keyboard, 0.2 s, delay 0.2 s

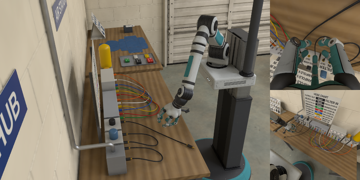R 127 990 1354, -45 88 18, -61 -15 -78, 45, tips 0 -30 147, 28 -9 147, 18 25 147, -18 25 147, -29 -9 147. Base. Camera 1118, -3 49 87, 100 5 0

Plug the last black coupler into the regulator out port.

> d24 f2 s17 k7 e14 l4
